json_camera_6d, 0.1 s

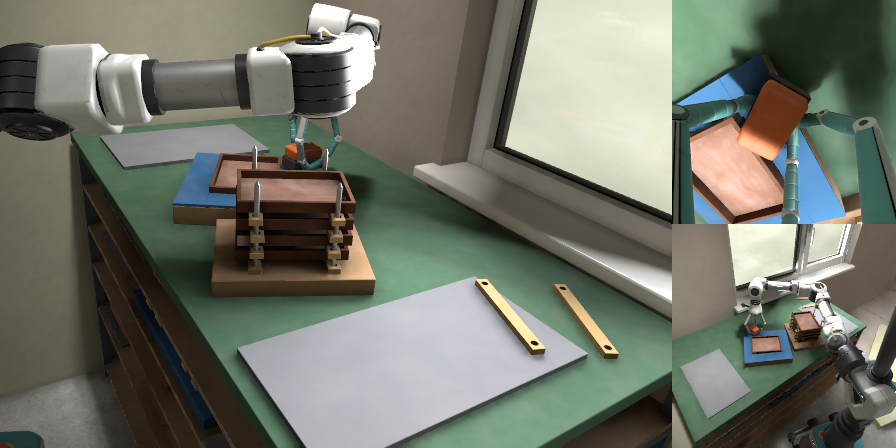R -67 -128 1233, -17 86 47, 57 48 -67, 36, tips 0 -42 199, 5 15 194, -4 15 194. Base. Camera 1290, 8 -89 -44
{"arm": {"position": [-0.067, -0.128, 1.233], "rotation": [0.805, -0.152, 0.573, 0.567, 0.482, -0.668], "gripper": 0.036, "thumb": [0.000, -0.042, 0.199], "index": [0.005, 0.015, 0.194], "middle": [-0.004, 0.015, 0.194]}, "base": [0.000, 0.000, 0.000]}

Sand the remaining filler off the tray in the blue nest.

{"arm": {"position": [-0.067, -0.135, 1.247], "rotation": [0.803, -0.150, 0.577, 0.569, 0.481, -0.667], "gripper": 0.021, "thumb": [0.000, -0.007, 0.190], "index": [-0.009, -0.006, 0.185], "middle": [0.010, -0.006, 0.185]}, "base": [0.000, 0.000, 0.000]}
